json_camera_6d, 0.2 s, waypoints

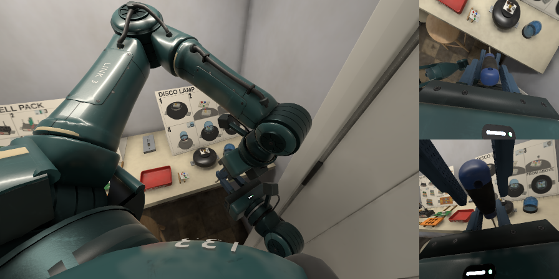R 45 103 430, -54 -54 65, 84 -34 41, 27. L 59 83 382, -23 47 85, 84 -35 42, 47. Base. Head 33 40. Camera 495, 0 -77 -64
{"right": {"position": [0.045, 0.103, 0.430], "rotation": [0.002, -0.766, -0.643, 0.845, -0.343, 0.411], "gripper": 0.027}, "left": {"position": [0.059, 0.083, 0.382], "rotation": [-0.497, -0.809, 0.313, 0.837, -0.353, 0.418], "gripper": 0.047}, "base": [0.000, 0.000, 0.000], "head": [0.583, 0.699]}

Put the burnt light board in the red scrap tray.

{"right": {"position": [0.045, 0.103, 0.430], "rotation": [0.002, -0.765, -0.644, 0.845, -0.343, 0.411], "gripper": 0.000}, "left": {"position": [0.059, 0.082, 0.382], "rotation": [-0.497, -0.809, 0.312, 0.837, -0.353, 0.419], "gripper": 0.047}, "base": [0.000, 0.000, 0.000], "head": [0.583, 0.699]}
